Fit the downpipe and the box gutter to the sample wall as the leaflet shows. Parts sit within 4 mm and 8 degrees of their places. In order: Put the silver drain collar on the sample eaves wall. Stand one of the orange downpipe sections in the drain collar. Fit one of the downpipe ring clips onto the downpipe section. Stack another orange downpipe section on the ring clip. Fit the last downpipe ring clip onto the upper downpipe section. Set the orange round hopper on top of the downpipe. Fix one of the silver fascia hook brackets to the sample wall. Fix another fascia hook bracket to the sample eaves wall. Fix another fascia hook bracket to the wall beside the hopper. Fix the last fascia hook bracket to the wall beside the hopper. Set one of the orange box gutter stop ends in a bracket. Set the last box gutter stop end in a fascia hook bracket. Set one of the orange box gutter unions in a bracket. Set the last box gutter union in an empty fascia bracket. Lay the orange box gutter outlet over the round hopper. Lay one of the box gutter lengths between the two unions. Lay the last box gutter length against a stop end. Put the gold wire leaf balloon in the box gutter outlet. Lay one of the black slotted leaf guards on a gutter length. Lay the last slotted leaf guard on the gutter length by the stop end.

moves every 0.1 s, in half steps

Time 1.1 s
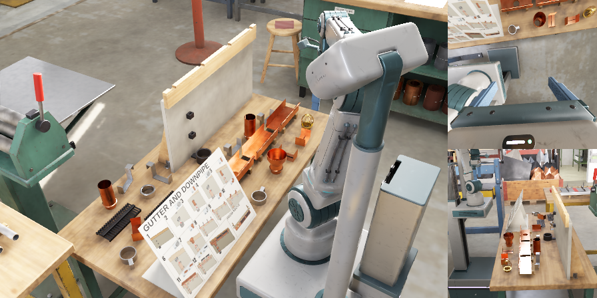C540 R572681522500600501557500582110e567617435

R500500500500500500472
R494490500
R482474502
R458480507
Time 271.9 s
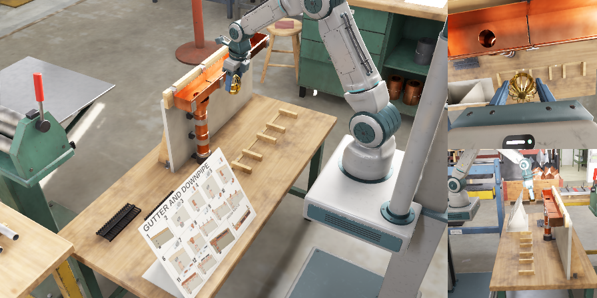C540 R501711599485598512556499583056e566611539

R397442493500494500500
R394450496500496500500
R393460499501496502500
R401480502
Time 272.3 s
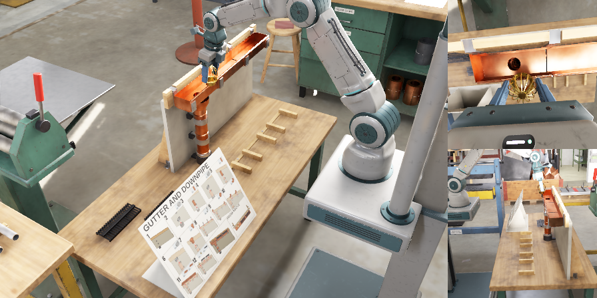C540 R483702599484598511553499585056e557617540

R417502505
R446520505
R472526504
R492518503
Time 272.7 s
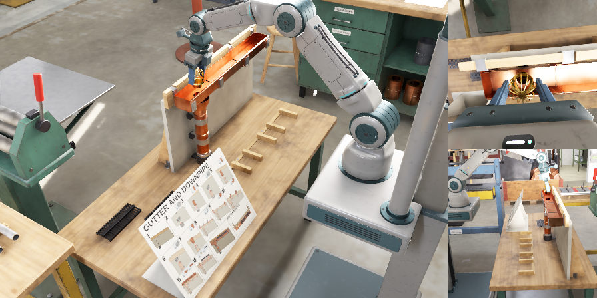C540 R470705599484598511553499585056e548624543

hold
hold
hold
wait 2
R500504500
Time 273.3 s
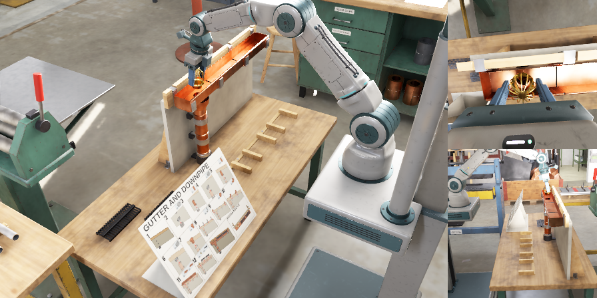C540 R470705599483598512553499585056e548625543

R500508500499500498500
R500512500
R500512500
R502512499
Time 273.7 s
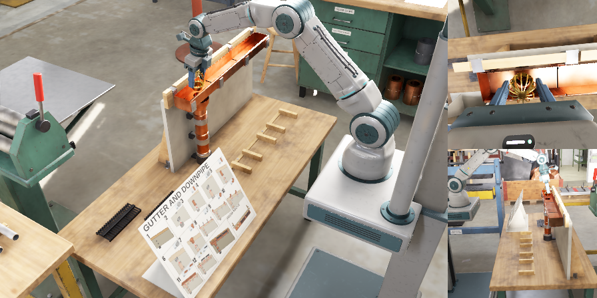C540 R470708599484598511553499585056e547626543

R502512499499500498500
R500512500
R500512500
R500512500
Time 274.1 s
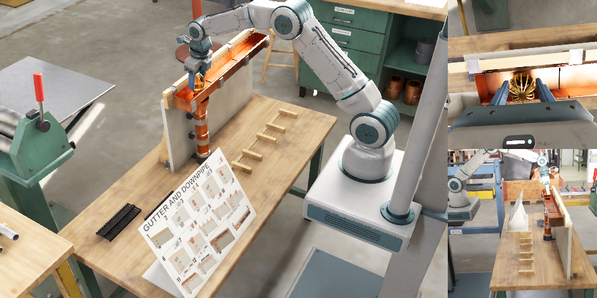C540 R470710599485598511553499585056e547627544

R502512499497500499500
R502512499
R500510500
R500510500
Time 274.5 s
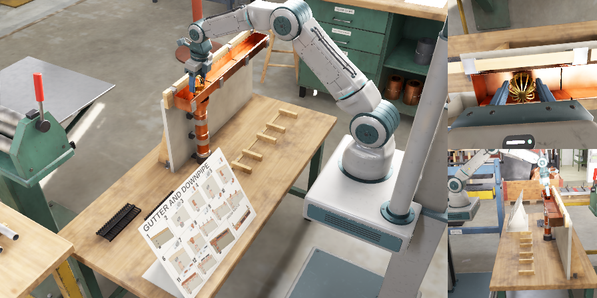C540 R470712599486598510553499585056e546628545

R500512500499500498500
R502512499
R502510499
R502510499
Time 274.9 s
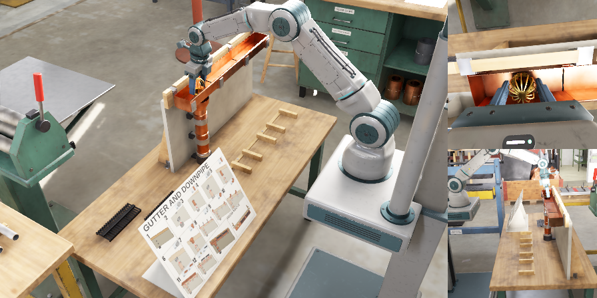C540 R470715599487599509553499585056e545629545

R500510500
R498512501
R500512500
R500510500
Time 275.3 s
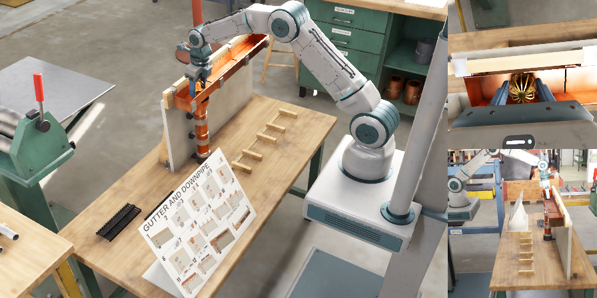C540 R470717599487599509553499585056e545630545

R500510500
hold
hold
R502502499500500500500
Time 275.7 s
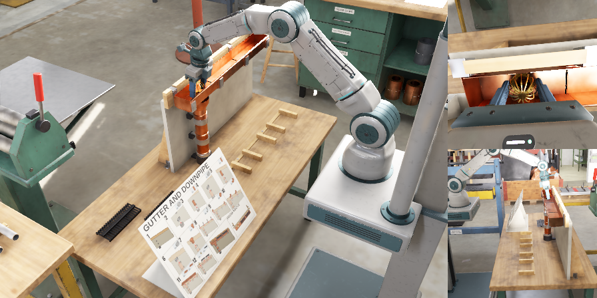C540 R470718599486599510553499585056e544630545

hold
hold
hold
R500502500500500500514
hold
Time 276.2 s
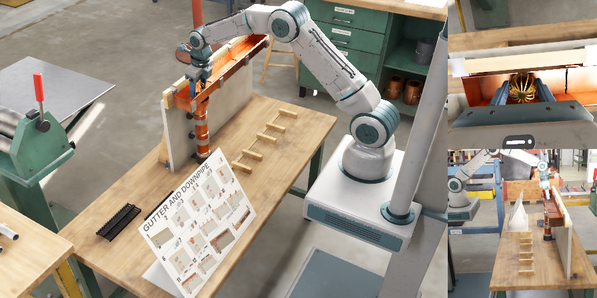C540 R470718599486599510553499585056e545630545

hold
hold
R500498500
R502486499
R504468499
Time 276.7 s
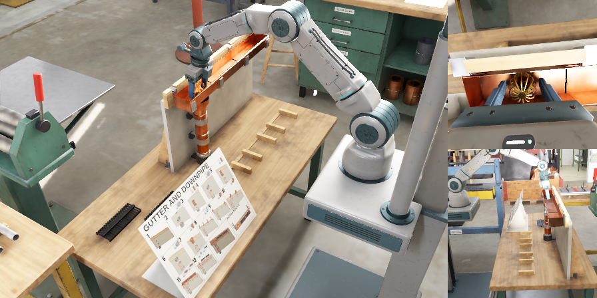C540 R470717599486599510553499585070e545629545

R506454498
R507450495
R509444495
R509436495
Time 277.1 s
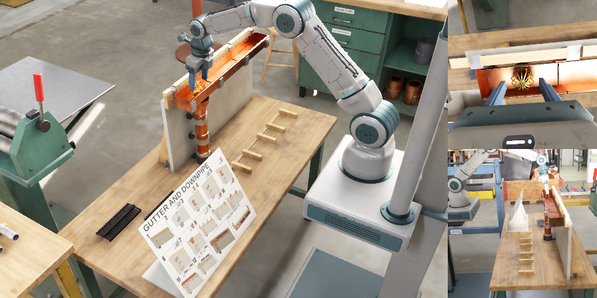C540 R472706598486599510553499585070e548625543

R506434498
R502436499
R500450500
R500464500
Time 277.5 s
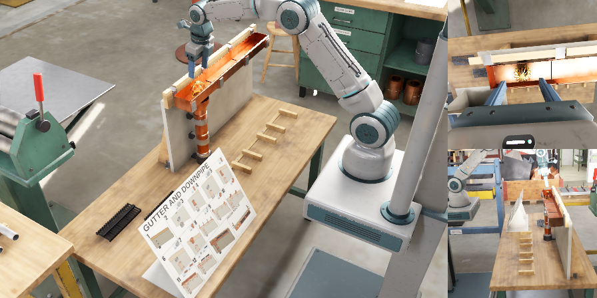C540 R472695598486598510553499585070e550622541

R500482500
hold
hold
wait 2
R500500500 B503500500
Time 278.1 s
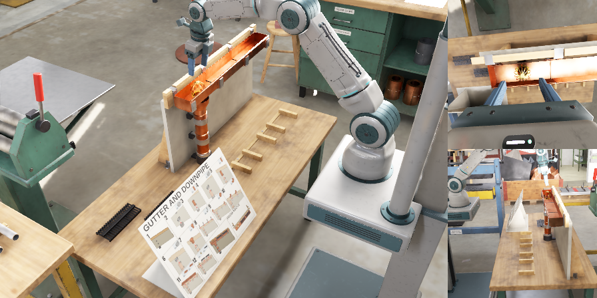C540 R472693598486599510553499585070e550622541

B511500500
B525500500
B540500500
B552500501
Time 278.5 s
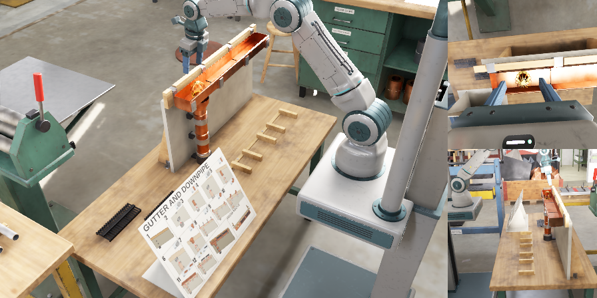C540 R465693602486598510553499585070e543622546

B560500501
B565500501
B567500501
B565500501
